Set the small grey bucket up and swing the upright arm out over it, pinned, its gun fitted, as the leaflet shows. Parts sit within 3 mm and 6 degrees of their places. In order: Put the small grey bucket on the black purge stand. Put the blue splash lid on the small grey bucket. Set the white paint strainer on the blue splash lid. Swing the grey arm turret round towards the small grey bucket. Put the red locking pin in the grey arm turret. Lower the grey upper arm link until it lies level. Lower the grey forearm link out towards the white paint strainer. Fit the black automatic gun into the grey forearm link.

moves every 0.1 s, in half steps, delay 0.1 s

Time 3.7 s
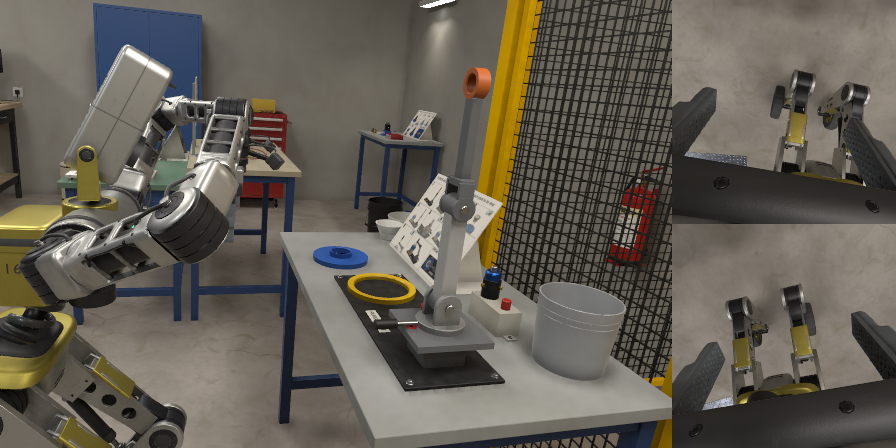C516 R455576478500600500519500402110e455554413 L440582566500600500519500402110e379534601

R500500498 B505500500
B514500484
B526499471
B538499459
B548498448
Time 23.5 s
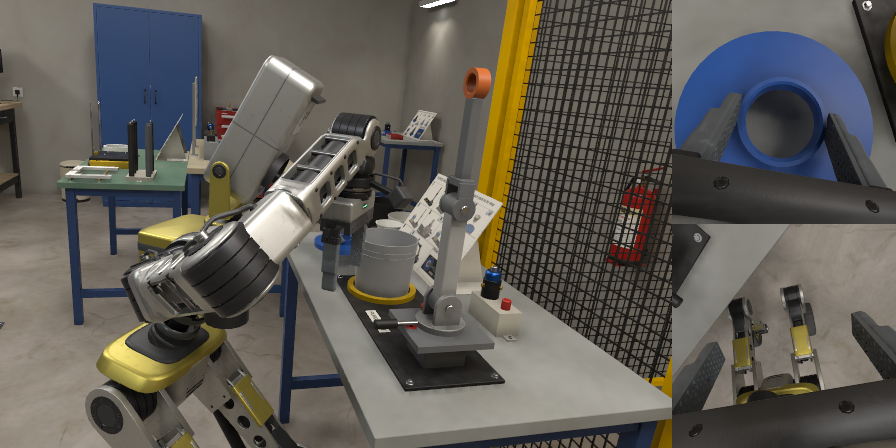C516 R510576431500600500465500406110e477555376 L516620620562578490484500401071e442625588

L537448490500514500500
L551432483500518500500
L559422472500520500500
L560422458500520500500
L559426445500522498500
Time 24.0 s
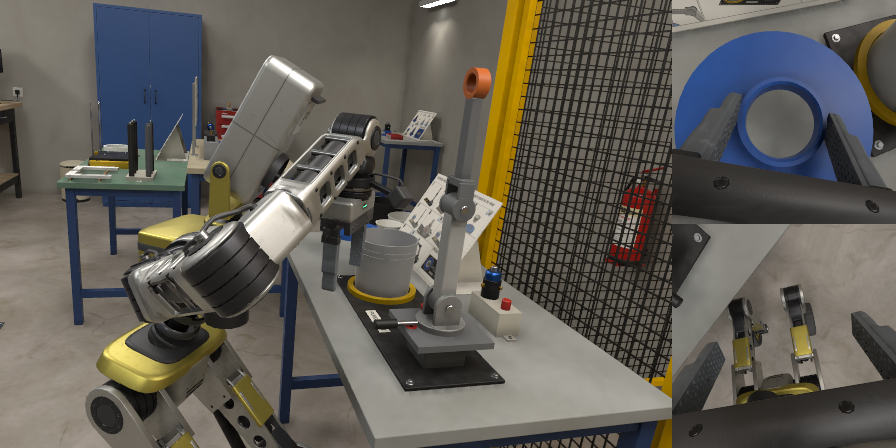C516 R510576431500600500465500406110e477555376 L524608618560578483474500404071e452615598

L557432435500522498500
L554438424500522500500
L548446414500522500500
L541456407500522500500e573480512
L534464401498522500500
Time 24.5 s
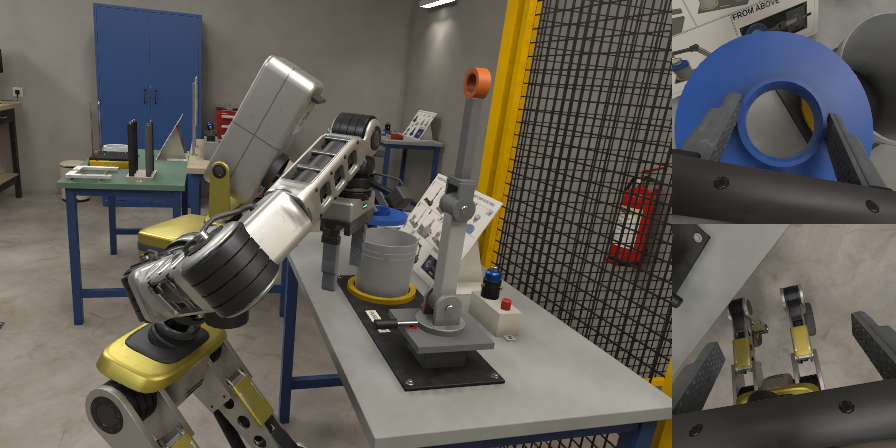C516 R510576431500600500465500406110e477555376 L539590601555579472455500411071e468604606

L525474395498522500500
L514486392500522500500
L500500398500522498500
L490512408498520500500e519506498
L484518431498516500500
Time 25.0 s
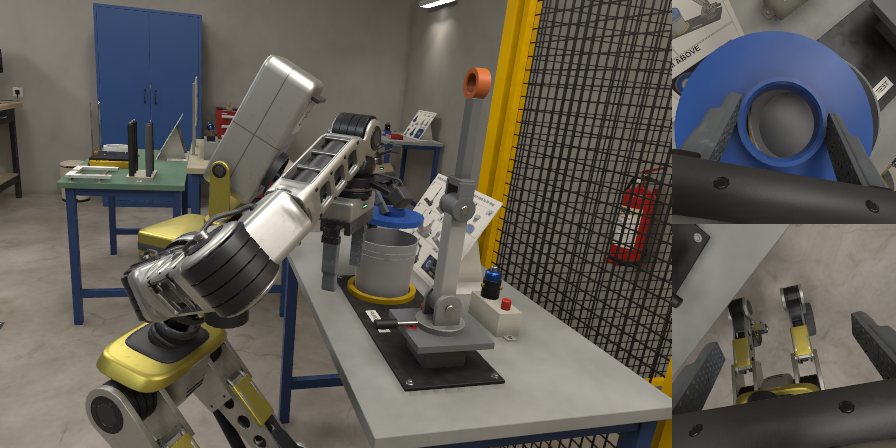C516 R510576430500600500465500406110e477554376 L546583571548579461437501423071e481600607

L485516456498510500500
L490508479
L497502493500502500500
L500500500
hold
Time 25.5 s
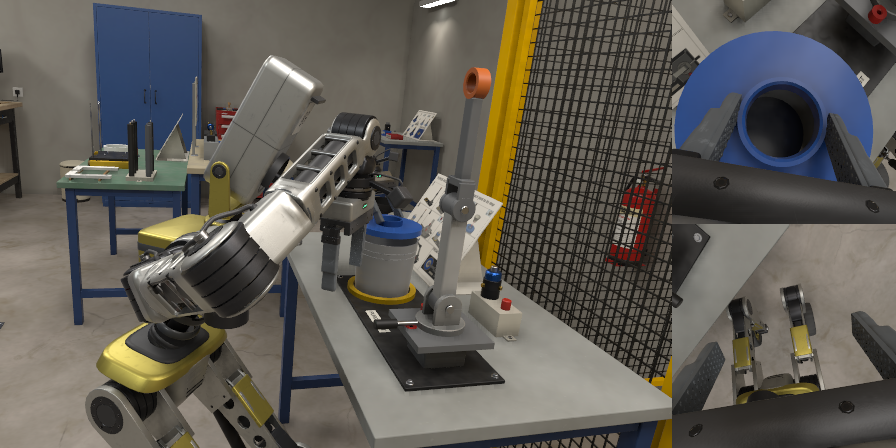C516 R510576431500600500465500406110e477555376 L543587560545578457431500428071e482602607

hold
L500504500
L500508500
L500516500
L500522500
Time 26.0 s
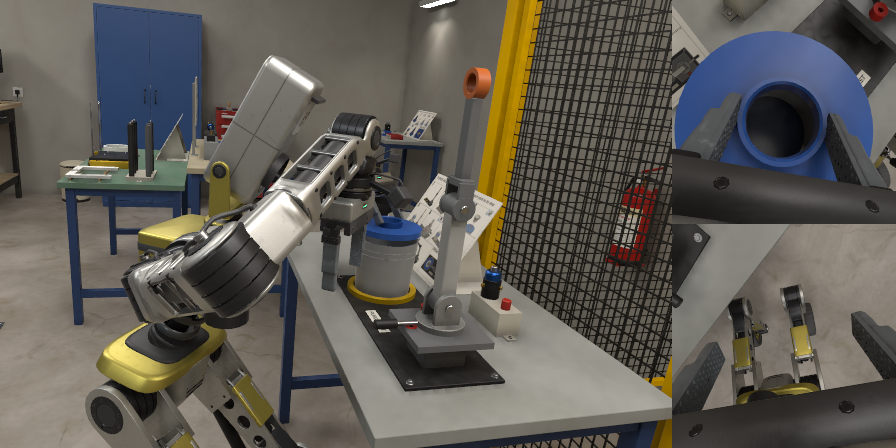C516 R510576431500600500465500406110e477555376 L543588560545578457430500428071e482602607

L500526500
L500528500
L500528500
L500530500
L500526500
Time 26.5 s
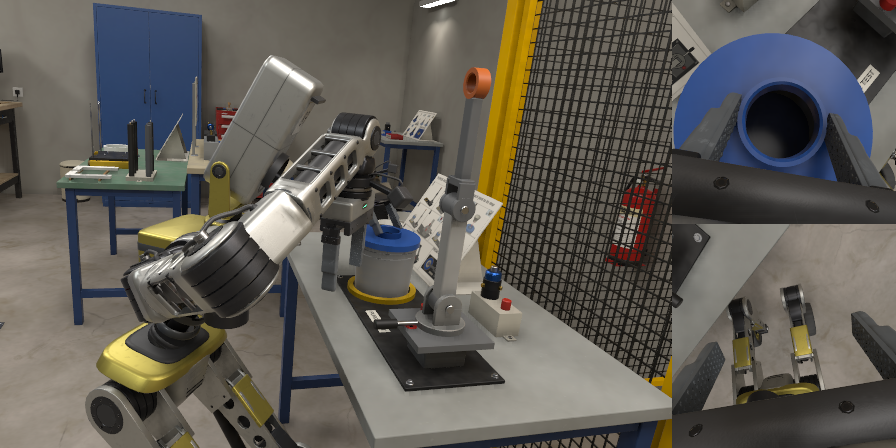C516 R510576431500600500465500406110e477555376 L543595560545578457430500428071e477606606

L500530498
L502532498
L502534498
hold
hold
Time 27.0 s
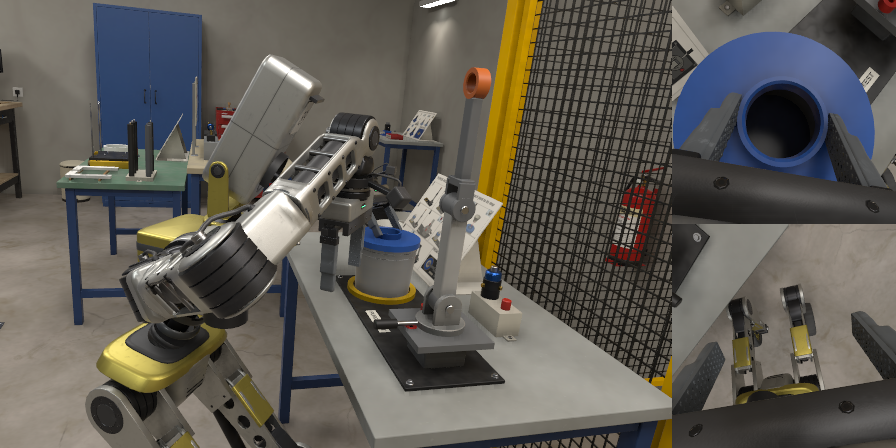C516 R509576430500600501465501406110e477555376 L543596560547576455430500428071e475609605

L502530498
L502524498
L502514498
L502502498
L502490498
L500480500e511480505
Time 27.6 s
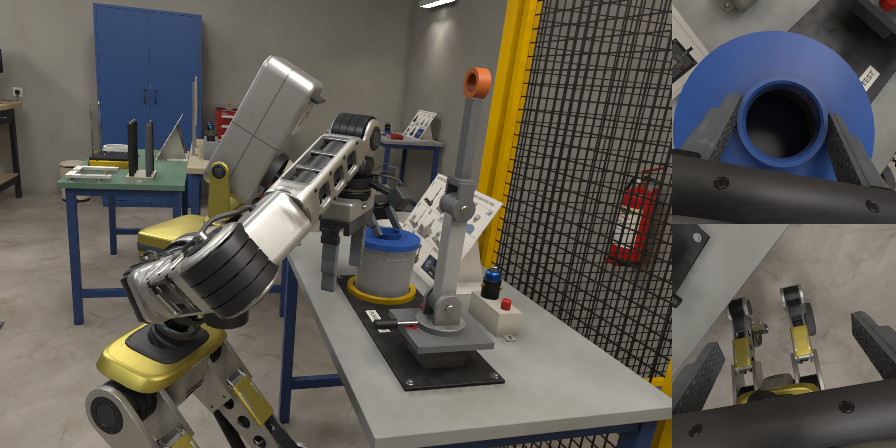C516 R510576430500600500465500406110e477555376 L543596560545577456430500428071e476608606

L498476500
L500484502
L500492500
hold
L500496500
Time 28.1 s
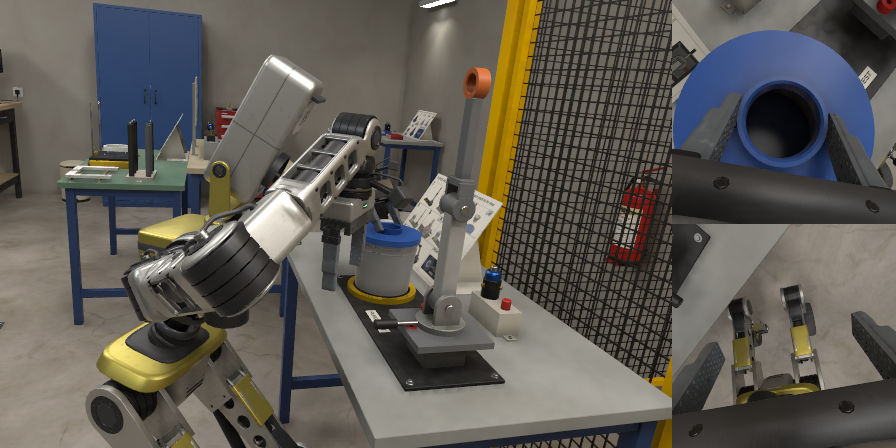C516 R510576431500600500465500406110e477554376 L543592560544578457430500428071e478605606

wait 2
L498498500
hold
L498502500
L500506502
L500512502498500500500
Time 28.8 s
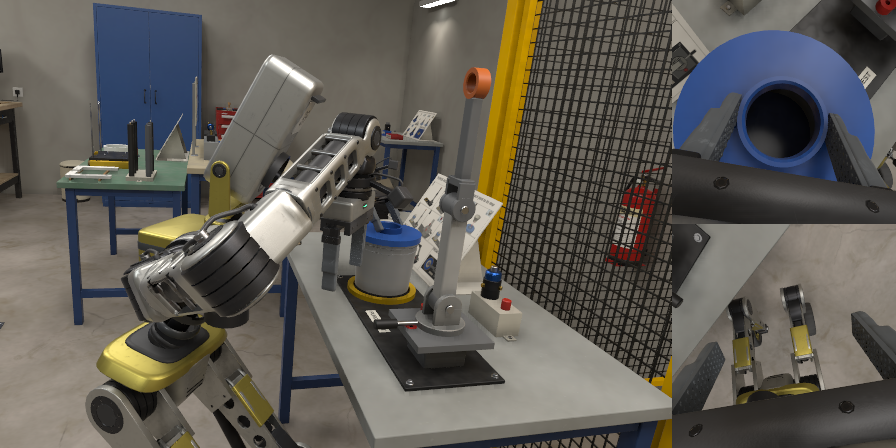C516 R510576431500600500465500406110e477554376 L543592560545578457430500428071e478605606

L500514500
L498514500
L498510500
hold
hold
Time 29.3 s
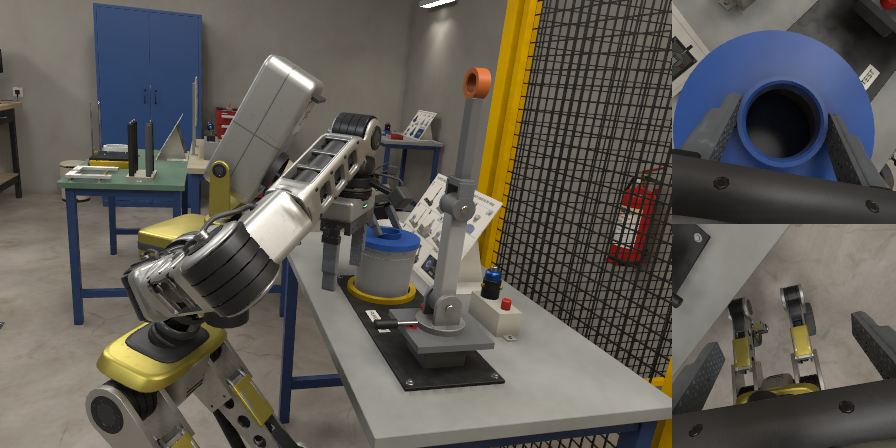C516 R510576431500600500465500406110e477554376 L543595560545578456430500428071e476607606

hold
L500502500500500500521
hold
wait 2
L498498502
L494490507
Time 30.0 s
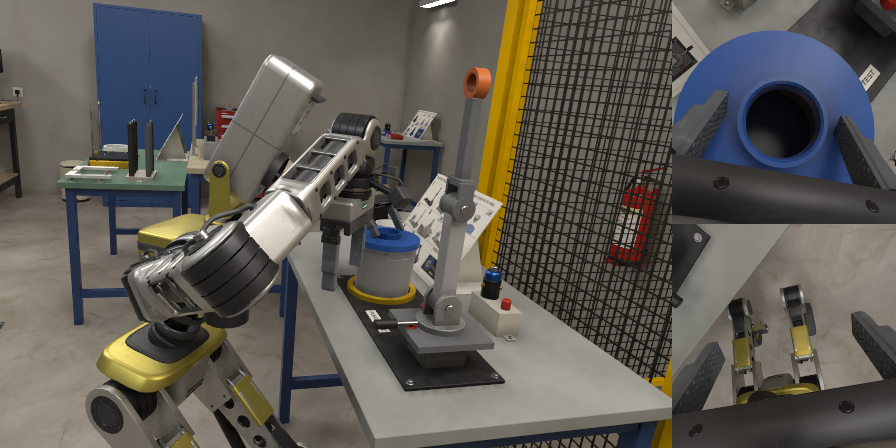C516 R510576431500600500465500406110e477554375 L543596560545578456430500428092e476607606

L486474515
L477456522
L475450531500498500500
L482456545500494500500
L492474562498486498513e496496501
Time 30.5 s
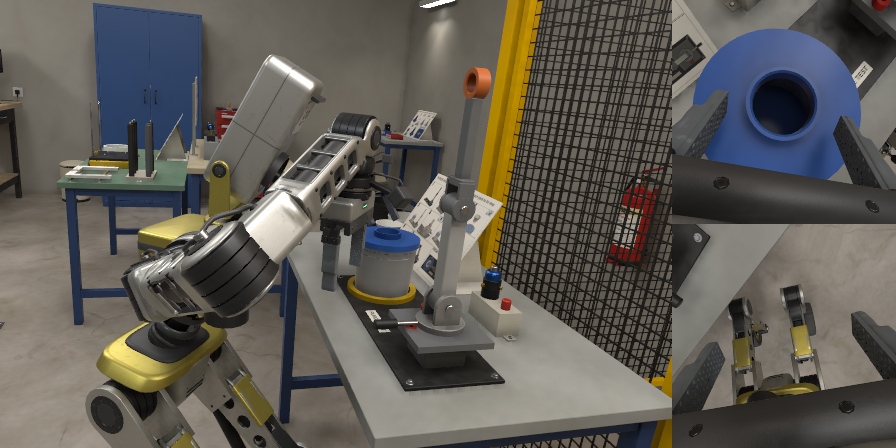C516 R510576430500600500465500406110e477554375 L538588565545578456431500428092e478606606

L507496577499476496500e482506498
L519512592501470496507e474514496
L527518602501468496500e477516495
L528522606501466496500e477512495
L526522606501464496500e480512496
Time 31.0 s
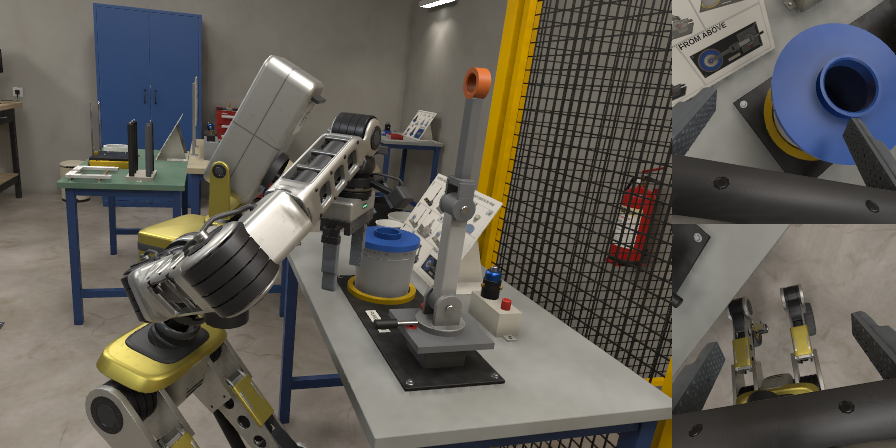C516 R510576431500600500465500406110e477554376 L540586584554576465445501416110e475607606

L525520608501464496500e482506498
L525520608499464496500
L521520609501462496500
L519520609501462496500
L519522609501464494500
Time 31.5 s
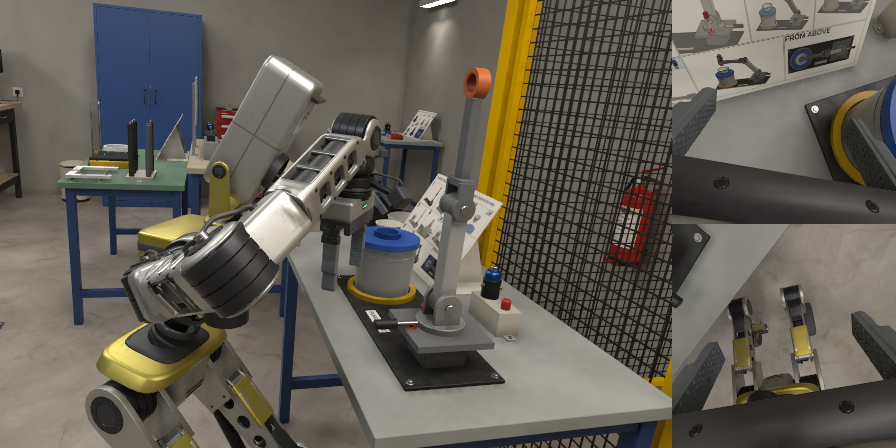C516 R510576431500600500465500406110e477555376 L547592615566574486477502403110e471609605

L517524610501464494500
L513524609501464496500e513504499
L511526609501464496500e518502500
L509530606501464494500
L507534608501462494500e518504500
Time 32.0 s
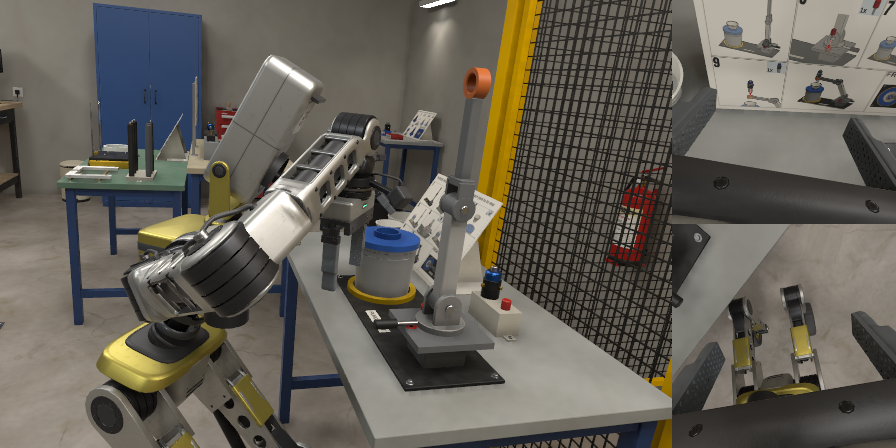C516 R510576431500600500465500406110e477554376 L551598644570571508510501400110e473609605

L503536607501462494500e527506500
L502540603501464496500
L499542598503466497500
L498542594503466497500
L497534577501472496500
